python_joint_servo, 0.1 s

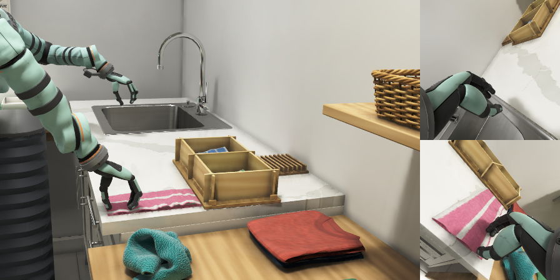R joints 29 106 -81 115 -2 -17 112, 309 -490 19, 0 0 -100, 100 -3 0, 34, tips 12 16 104, 18 63 105, 3 63 105. L joints 34 64 -44 128 52 -68 67, 440 181 123, 19 -8 -98, -90 38 -20, 24, tips 13 -21 105, 18 -57 105, 3 -58 105. Torso joints 361. Base. Camera 167 -1450 443, 33 90 -27, 94 -34 3
right.servo_j([0.504, 1.845, -1.412, 2.013, -0.041, -0.293, 1.956])
right.gripper.move(0.034)
right.move_thumb(0.012, 0.016, 0.104)
right.move_index(0.018, 0.063, 0.105)
right.move_middle(0.003, 0.063, 0.105)
left.servo_j([0.600, 1.119, -0.767, 2.235, 0.912, -1.181, 1.177])
left.gripper.move(0.024)
left.move_thumb(0.013, -0.021, 0.105)
left.move_index(0.018, -0.057, 0.105)
left.move_middle(0.003, -0.058, 0.105)
torso.move(0.361)
base.move(0.000, 0.000, 0.000)

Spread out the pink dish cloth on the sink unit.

right.servo_j([0.496, 1.835, -1.409, 2.003, -0.054, -0.294, 1.966])
left.servo_j([0.601, 1.118, -0.768, 2.234, 0.912, -1.180, 1.176])
left.move_index(0.018, -0.058, 0.105)
